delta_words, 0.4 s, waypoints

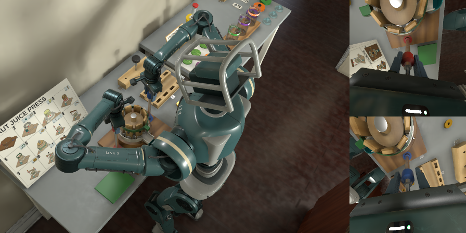R 12 1176 916, 0 100 1, -61 -1 79, 40. L -128 1176 727, 0 100 0, 48 0 -88, 29. Base. Camera 1395, 9 82 56, 99 -11 0

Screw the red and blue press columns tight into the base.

R right 0 ccw 55 tipright 1 L left 1 cw 55 tipleft 1 close 10 B500500500
